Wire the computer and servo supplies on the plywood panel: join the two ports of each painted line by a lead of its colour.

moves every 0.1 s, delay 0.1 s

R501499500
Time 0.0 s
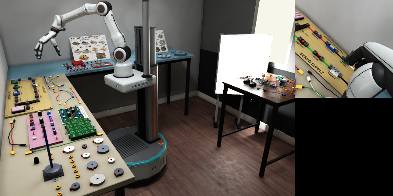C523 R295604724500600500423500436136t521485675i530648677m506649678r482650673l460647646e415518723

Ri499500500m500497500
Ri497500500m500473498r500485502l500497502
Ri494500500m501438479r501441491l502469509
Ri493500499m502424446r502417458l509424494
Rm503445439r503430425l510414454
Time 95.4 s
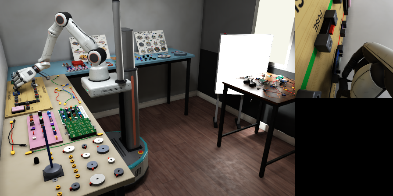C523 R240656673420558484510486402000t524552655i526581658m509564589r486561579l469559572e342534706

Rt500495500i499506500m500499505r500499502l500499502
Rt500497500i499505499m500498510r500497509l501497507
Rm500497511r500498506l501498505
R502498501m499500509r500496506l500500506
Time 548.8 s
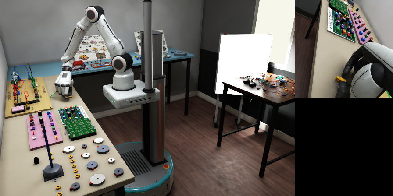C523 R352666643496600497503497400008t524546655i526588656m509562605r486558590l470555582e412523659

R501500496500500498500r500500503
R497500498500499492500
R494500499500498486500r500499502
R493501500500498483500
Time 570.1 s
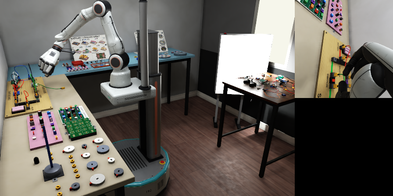C523 R309628669457590501498500400006t524547654i525586657m509562605r486557594l470556584e419515672

B500447500
B500457500
B500469500
B500484500
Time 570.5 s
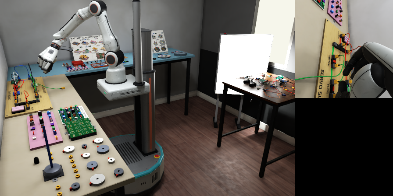C523 R301628685457590500498500400006t524547654i525586657m509562605r486557594l470556584e410515689

hold
Ri501500500
Rm499500500
Ri500501500m500500501
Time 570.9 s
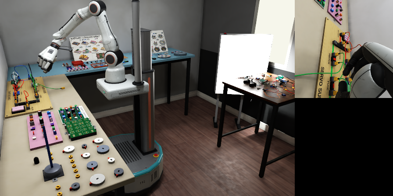C523 R301628684457590501498500400006t524547654i526586657m508562605r486557594l470556584e410515690

Ri499500500
hold
hold
R508504502500498498500
R514508503500495494500
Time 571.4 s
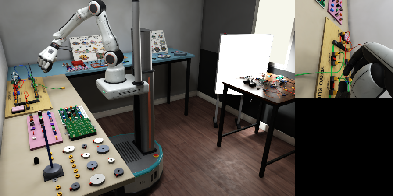C523 R302629685458591501499500400006t524547655i525587657m509561606r486557594l470556584e409515690

R515511504501492490500
R512512504501490487500
R508512503501488485500
R504511502501488485500
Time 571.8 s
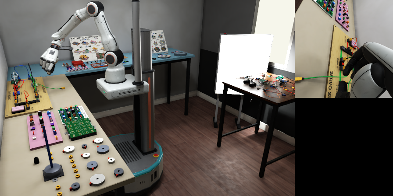C523 R308634686474597497513500401006t524547655i525587657m509561606r486557594l470556584e400519693

R502510501502488485500
R501509501502488486500
R500509500501488486500
R500509500502489486500
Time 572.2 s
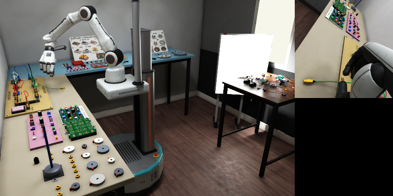C523 R310638687496600497531498405006t524547655i525587657m509561606r486557594l470556584e385527695

R500509500502488485500
R500509500502488486500
R500511500502488486500
R500511500502488486500
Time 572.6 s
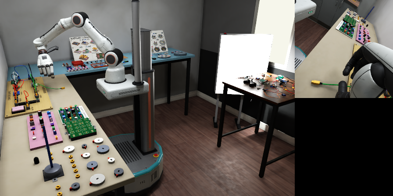C523 R311642687515599501545494411006t524547655i525587657m509561606r486557594l470556584e371539695

R501512500503488486500
R502513500504489486500
R502517499504489486500
R501520498504489486500
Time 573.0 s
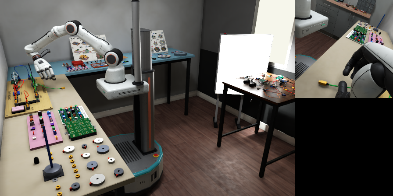C523 R312647688535593510558487420006t524547655i525587657m509561606r486557594l470556584e358554692

R502522498504492489500
R503520499503495493500
R503511500502497496500
hold
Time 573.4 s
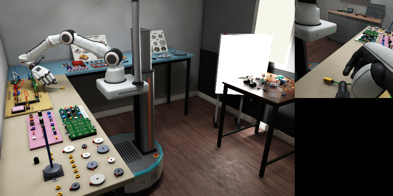C523 R313656688547586519564481426006t524547655i525587657m509561606r486557594l470556584e352567690

R501499500
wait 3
R501499499
hold
R502499499
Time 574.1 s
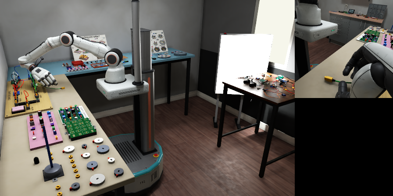C523 R313656688547586520565482426006t524547655i525587657m509561606r486557594l470556584e352567689

hold
hold
hold
R509503501t500501500i500498499m500500499
R516508503t501504499i501496498m500500497r500500498l501500498
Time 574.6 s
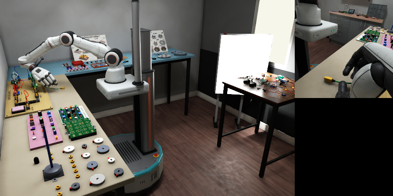C523 R314657688547586520565482426006t524547655i525586657m509561606r486557594l470556584e352565689

R518513504t500501500i500499500m500500499r499500500l501500500
R515516503499500501500t500503499i500497499m500500499r500500498l500500499
R509515502t500500501i500500501m500500502r500500501l500500501
R505512502t500501499i500498499m500501501r500501500
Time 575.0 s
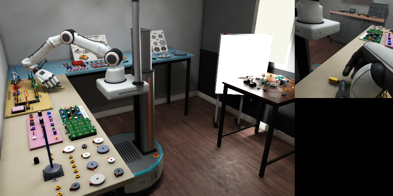C523 R320663689547586519565482426002t524549654i525584656m509561604r486557593l470556584e353563690

R502507501t500499501i500500501r500500501
hold
Rm500500501
hold
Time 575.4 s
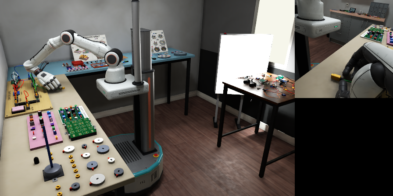C523 R320666690547586519565481426003t524549655i525584657m509562605r486557594l470556584e353564691

Rt500502500i500498500
R501500499t500503499i500497499m500500499
R500501499t500502500m499500500
Rt500504500i501495500
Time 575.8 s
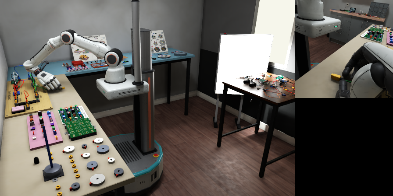C523 R320666689547586519565482426000t525551654i526582657m509562605r486557594l470556584e353564690

Rm500500501
Rt499504500i500495500
Rt499504500i500494500
Rt500504500
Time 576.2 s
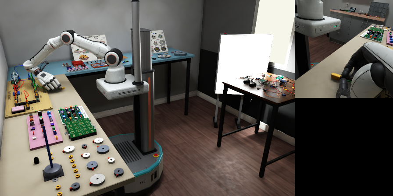C523 R320666689546586519565482426000t524555655i526577657m509561605r486557594l470556584e353564690

Rt500500499i500499500
Rt501504498i501495497m500500499r500500499l500500499
Rt500505497i501494496m500500496r500500496l500500497
Rm500499495l501500496
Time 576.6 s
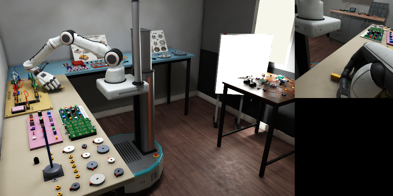C523 R320666689546586519565482426000t524556655i526576657m509561604r486557592l469556583e353565690

Rt501505498i501494497m500500495r500500496l501501496
Rt501506498m500500495r500500496l501501496
Rm500500495r500500496
Rm500500496r500501496l501501497
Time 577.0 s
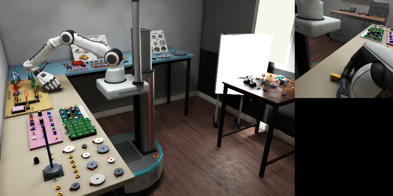C523 R320666689546586519565482426000t524556655i526576657m510561597r486557587l470557578e353565690

Rm500500496r500501496l500501497
Rm500500496r499501496l500501497
R501496500m500500496r499501496l500501497
R502492500
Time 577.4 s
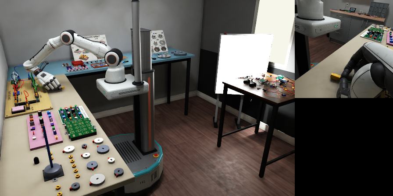C523 R320666689547586519565482426000t524556655i526576657m510561592r486558582l470558574e353564690

R502488500m500502498r500502498l500501498
R501486500
R501491500
Rm500501499r499502499
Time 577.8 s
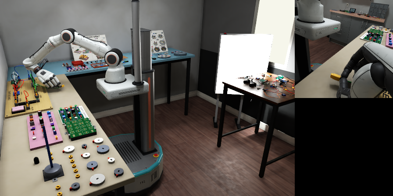C523 R320661689546587519565482426000t524556655i526576657m510563590r486560580l469559573e354561690

hold
hold
R502489498499502502500
R504479496499504505500
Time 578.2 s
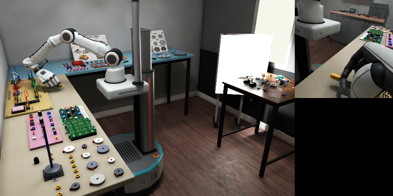C523 R320658689545588518564482425000t524556655i526576657m510564589r485561580l469559572e355560691

R505472493498506509500t501506497
R506474491497509512500
R504479488497511513500t501507496i502493496
R502484487498512514500t501508496i502492495
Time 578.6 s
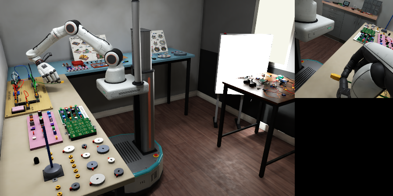C523 R321650685533594510557489418000t524556655i526576657m510564589r485561580l469559572e366543691

R501487486498512514500t501509496i502491495
R501488487497511514500t501510495i501489494
R502489487497511514500t502511494i502488493
R502490487497512515500t502512494
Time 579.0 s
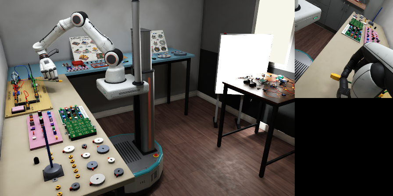C523 R320645678511599502541498409000t524556655i527576658m510564589r485561580l469559572e380530691

R502490487498511515500
R502491486498511515500
R502492485498511514500
R502492486497511514500
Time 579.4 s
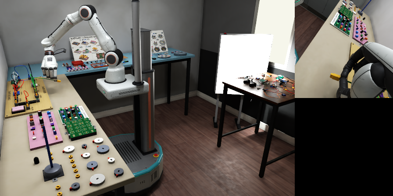C523 R320642672491600500527502404000t525556655i527576658m510564589r485561580l469559572e396520689

R501493485498511515500
R501494485498511515500
R501495483498512515500
R500496483498512514500
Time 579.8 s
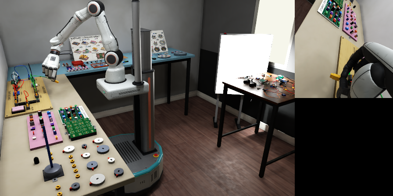C523 R318639665467595501507503400000t525556655i527576658m510564589r485561580l469559572e412514686

R499497483499511514500
R498498482499511514500
R497499481499512514500
R496499480499512514500
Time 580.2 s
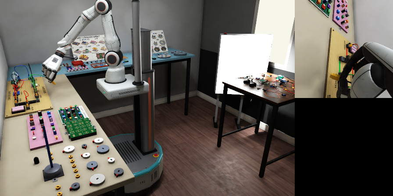C523 R316638658451587507490502401000t525556655i527576658m510564589r485561580l469559572e424512683

R494498480500511513500
R492498480501510511500
R491497482501509509500
R490496483500508507500
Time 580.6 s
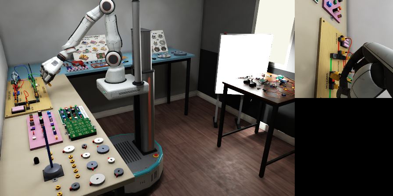C523 R312637650440578518472501404000t525556655i527576658m510564589r485561580l469559572e429512682

R489495485500507507500
R489496486500506506500
R491496487499505506500
R492496488499505506500
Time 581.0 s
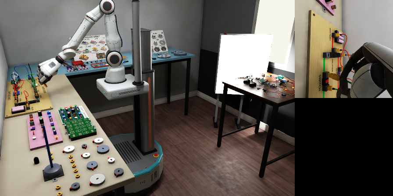C523 R308636644436573524463498407000t525556655i527576658m510564589r485561580l469559572e428512681

R495496489500506505500
R497497490501506504500
R498497490501506504500t501510495i501489493
R499498489502506505500t501511494i501488492
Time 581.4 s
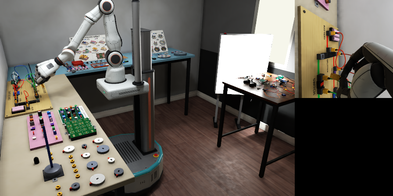C523 R307635640435570530455496411000t525556655i527576658m510564589r485561580l469559572e426512679

R501500490502507505500t502512494
R504503491503509505500
R505504491504509506500
R505505489505511507500
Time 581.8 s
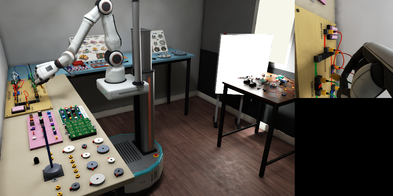C523 R309636636434562542444496417000t524556655i526576658m510564589r485561580l469559572e422513675

R504506488506512507500
R501509486507514507500
R496512484507515508500
R492515481507514507500
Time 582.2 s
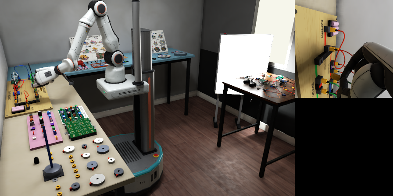C523 R308639630439551561428496431000t524556655i526576658m510564589r485561580l469559572e412517661

R489518481507512506500
R489517485505508504500
R491515490502504502500
R495508495
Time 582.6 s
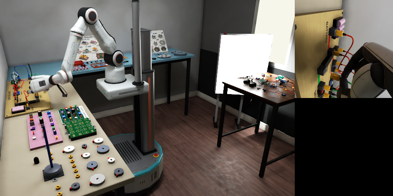C523 R304646624444544570421497439000t524556655i526576658m510564589r485561580l469559572e401527645

Rt502510495i502489494
Rt502509495i502490494
Rt502506497i502493496m500500499r500501499
Ri501494496
